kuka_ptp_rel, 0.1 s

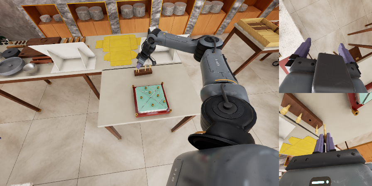R joints 65 80 -74 77 -60 2 78, 507 -611 156, 37 5 -93, -14 99 0, 11. L joints 55 -1 -2 62 2 -87 0, 774 227 284, 50 0 -87, 0 -100 0, 94. Torso joints 455. Base. Head -61 58. Camera 193 -60 773, 25 -46 -85, -88 -48 0

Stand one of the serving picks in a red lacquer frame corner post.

R: PTP_REL {A1 -0.63, A2 0.59, A3 0.37, A4 4.68, A5 -0.01, A6 -0.90, A7 0.93}
R: GRIP(0.0)
